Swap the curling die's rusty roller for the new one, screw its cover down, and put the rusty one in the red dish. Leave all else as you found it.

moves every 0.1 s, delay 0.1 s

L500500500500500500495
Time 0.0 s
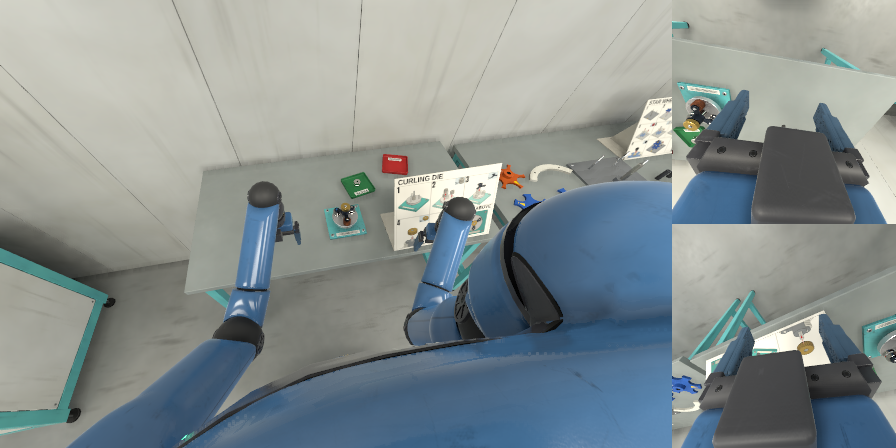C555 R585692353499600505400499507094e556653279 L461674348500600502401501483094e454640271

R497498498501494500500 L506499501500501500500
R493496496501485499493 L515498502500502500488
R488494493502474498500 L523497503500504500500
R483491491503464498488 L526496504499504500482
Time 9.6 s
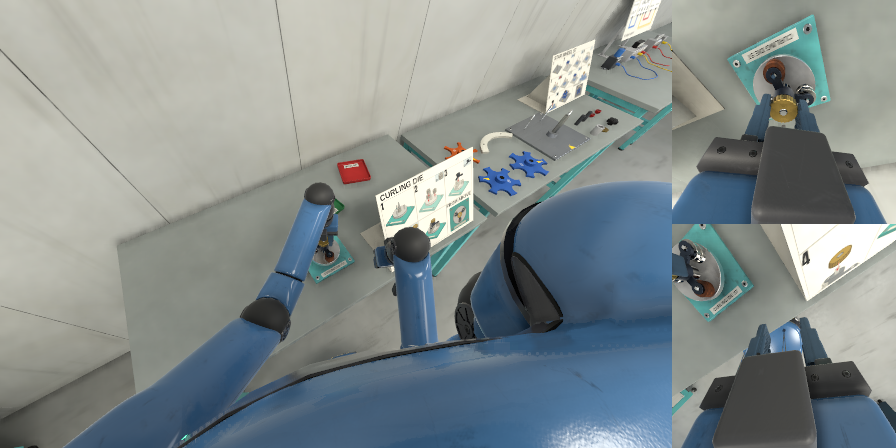C555 R540670329496596529599500514044e551653243 L493682353500600500400500497037e468633278

L500499500500444500500
L500499500500443500500
L500499500500443500500
L500499500500443500500
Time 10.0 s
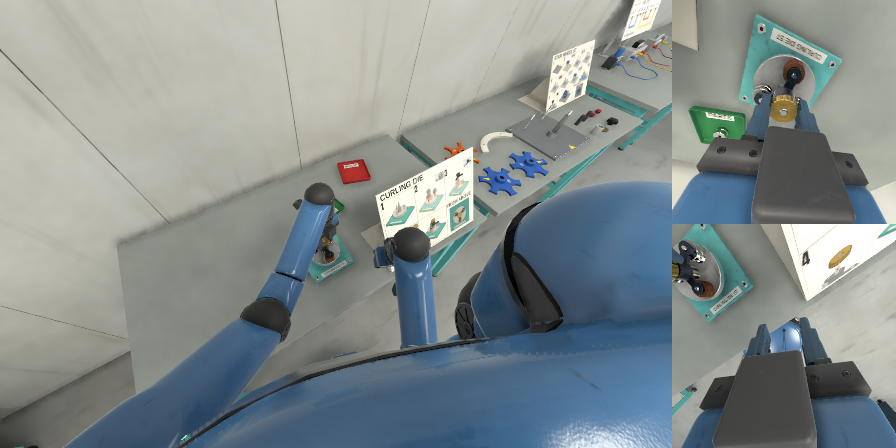C555 R540670329496596529599500514044e551653243 L493682353500600500428500430037e468633278

L500499500499443500500
L500499500499443500500
L500499500500443500500
L500499500500443500500
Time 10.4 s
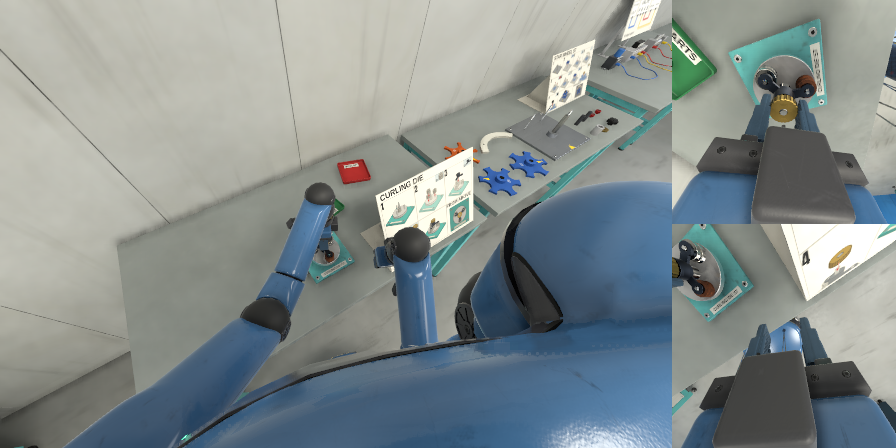C555 R540670329496596529599500514044e551653243 L493682353500600500518500402037e468633278

L500499500500443500500
L500499500500443500500
L500499500500443500500
L500499500500443500500
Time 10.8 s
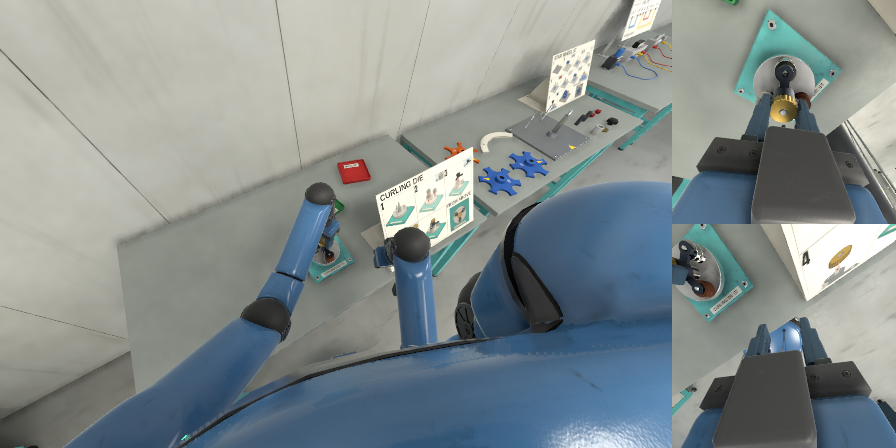C555 R540670329496596529599500514044e551653243 L493682353500600500587500451037e468633278

L500499500500443500500
L500499500500443500500
L500499500500443500500
L500499500500443500500
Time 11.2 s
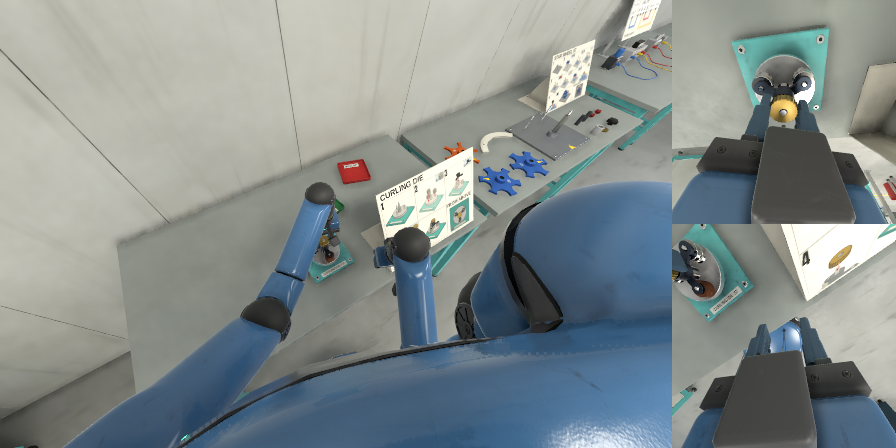C555 R540670329496596529599500514044e551653243 L493682353500600500593500536037e468633278

L500499500500443500500
L500499500500443500500
L500499500500443500500
L500499500500443500500
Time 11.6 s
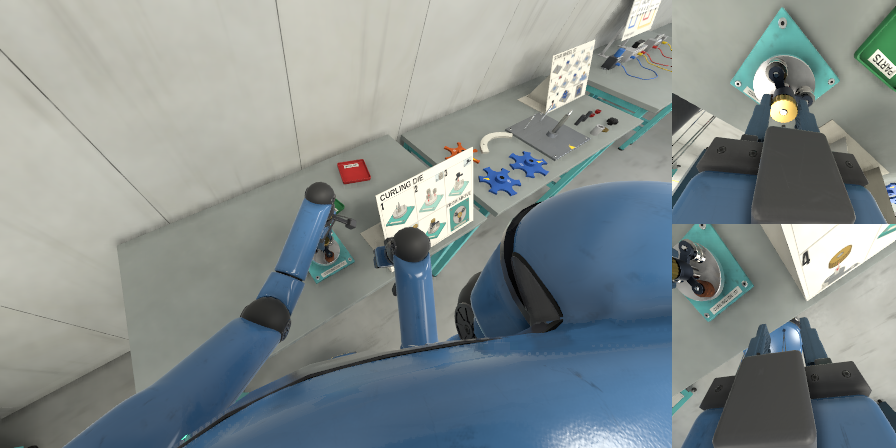C555 R540670329496596529599500514044e551653243 L493682353500600500533500595037e468633278

L500499500500443500500
L500499500500443500500
L500499500500443500500
L500499500500447500511
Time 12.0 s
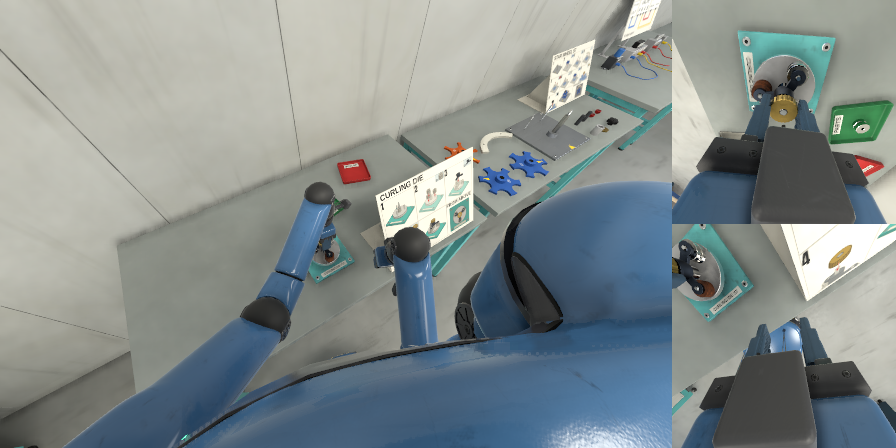C555 R540670329496596529599500514044e551653243 L493682353500600500448500586037e468633278

L500500500500466500500
L500500500500485500500
L500500500500495500500
hold
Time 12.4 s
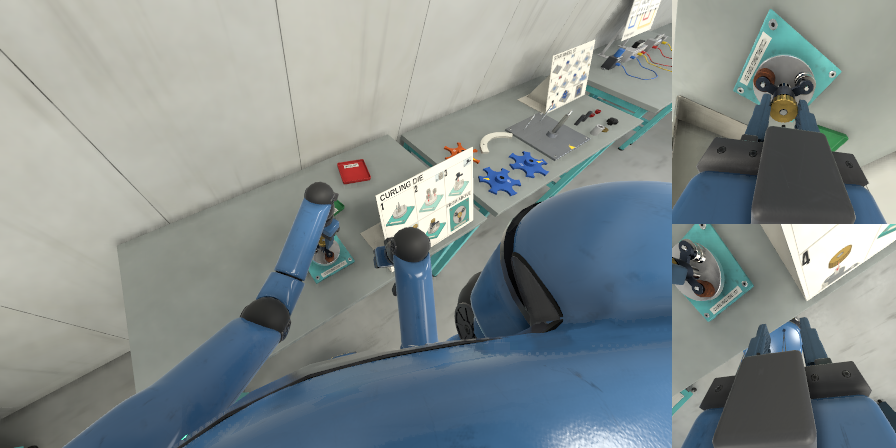C555 R540670329496596529599500514044e551653243 L493682353500600500417500556041e468633278

hold
hold
hold
L500500499500524500500
L500500499500549500500
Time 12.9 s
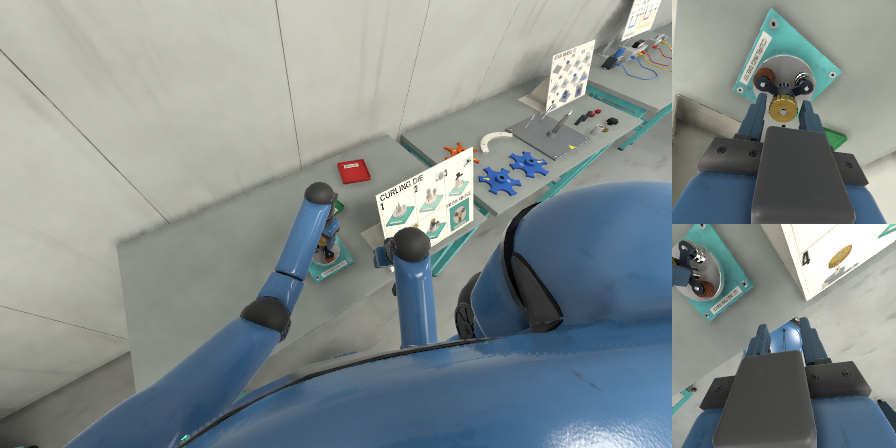C555 R540670329496596529599500514044e551653243 L493682353500600500417500556048e468633278

L500500500500557500500
L500499500500557500500
L500499500500557500500
L500500500500557500500
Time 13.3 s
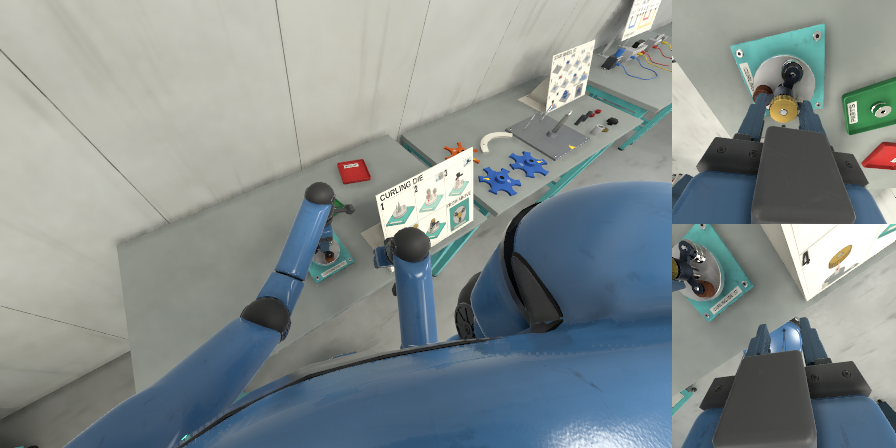C555 R540670329496596529599500514044e551653243 L493682353500600500482500598048e468633278

L500500500500557500500
L500499500500557500500
L500500500500557500500
L500500500500557500500
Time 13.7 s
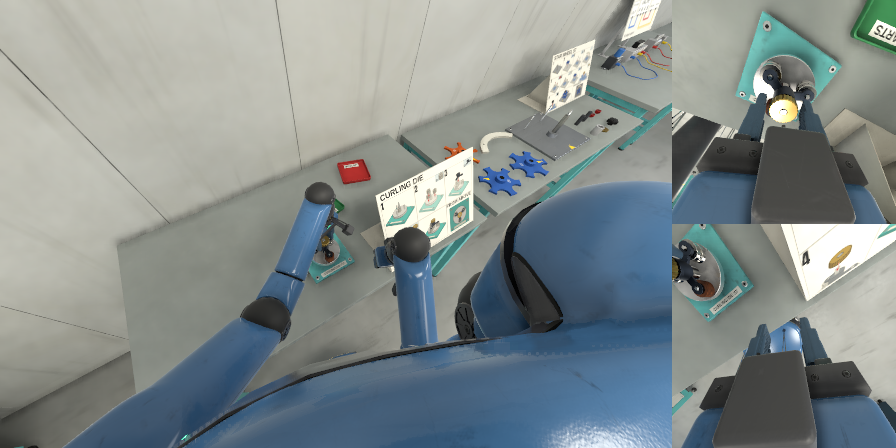C555 R540670329496596529599500514044e551653243 L493682353500600500572500569048e468633278

L500500499500557500500
L500499499500557500500
L500500500500557500500
L500500500500557500500
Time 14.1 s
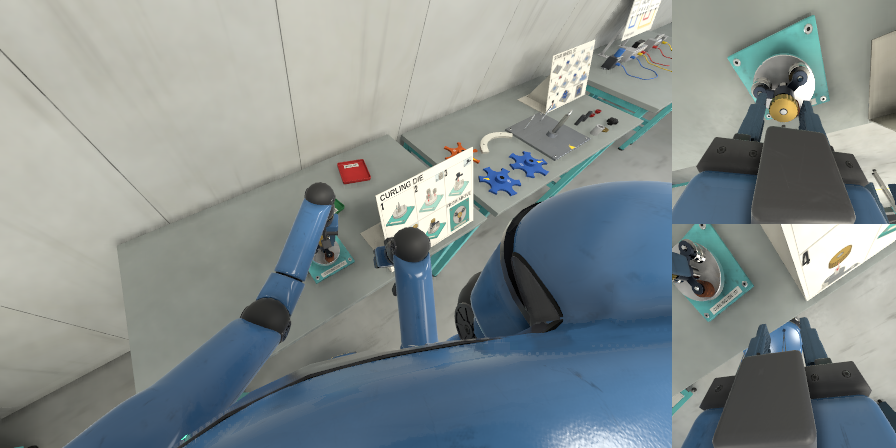C555 R540670329496596529599500514044e551653243 L493682353500600500599500488048e468633278

L500500500500557500500
L500499500500557500500
L500499500500557500500
L500500500500557500500
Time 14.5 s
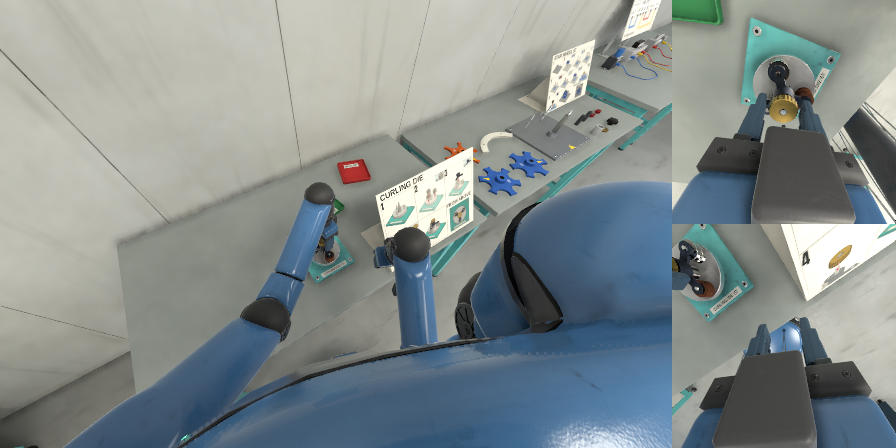C555 R540670329496596529599500514044e551653243 L493682353500600500554500416048e468633278

L500500500500557500500
L500499500500557500500
L500500500500557500500
L500500500500557500500
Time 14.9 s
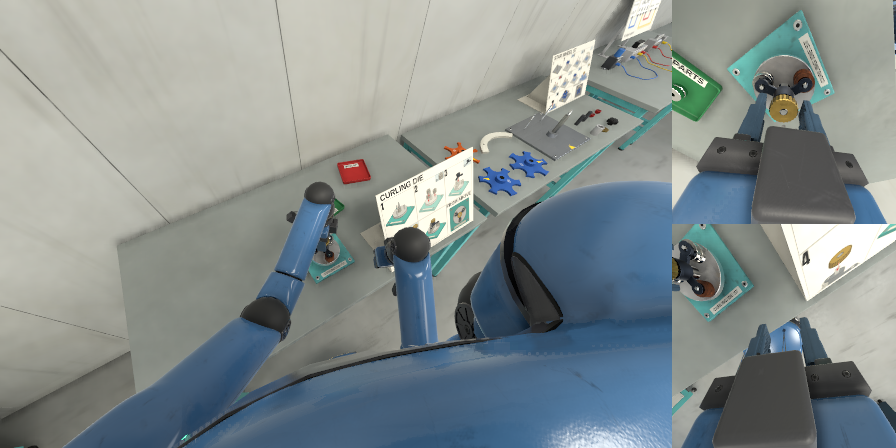C555 R540670329496596529599500514044e551653243 L493682353500600500470500405048e468633278

L500500499501557500500
L500499499501557500500
L500500500500557500500
L500500500500553500477
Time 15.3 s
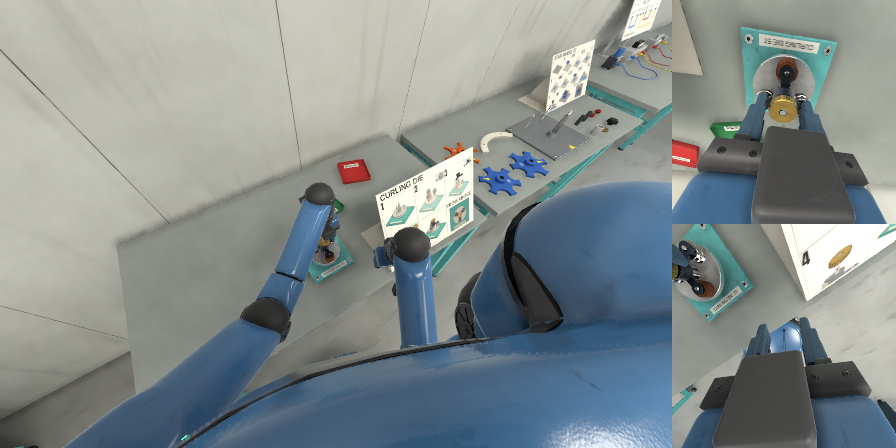C555 R540670329496596529599500514044e551653243 L493682353500600500408500462048e468633278

L500500500500534500500
L500500500500515500500
hold
hold
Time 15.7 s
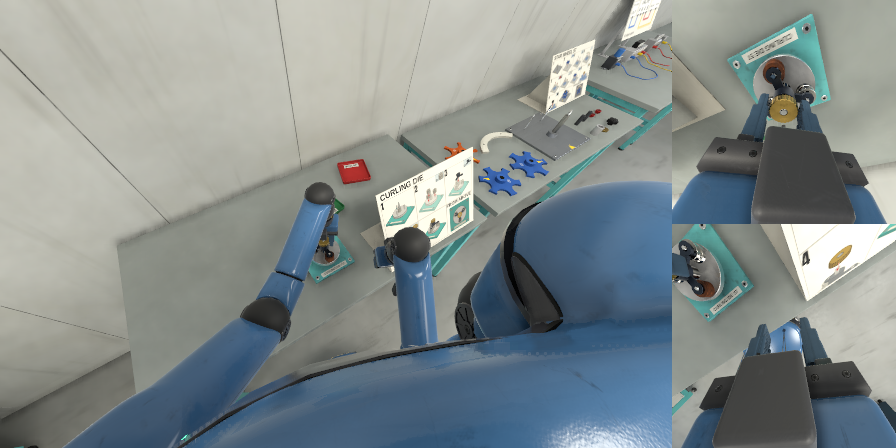C555 R540670329496596529599500514044e551653243 L493682353500600500400500504043e468633278

L500499500500500500500
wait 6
L500498500
hold
hold
L500498500500476500500
L500498500500451500500
L500498500500443500500
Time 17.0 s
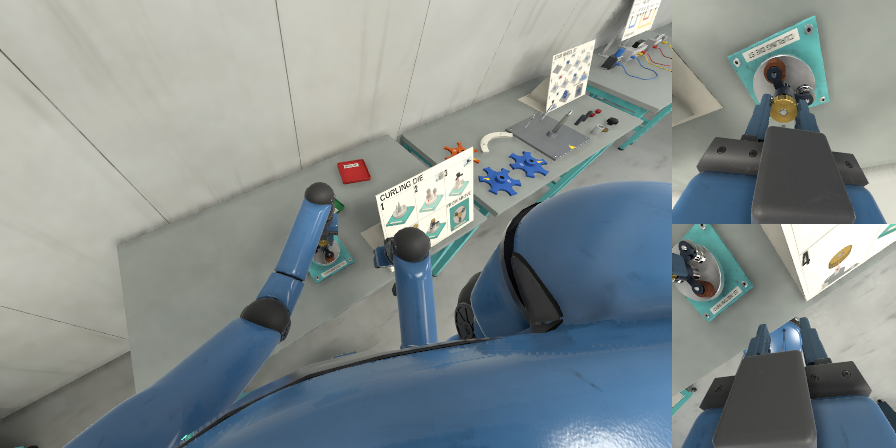C555 R540670329496596529599500514044e551653243 L493682353500600500401500490037e468633278

L500498500500443500500
L500498500500443500500
L500498500500443500500
L500498500500443500500
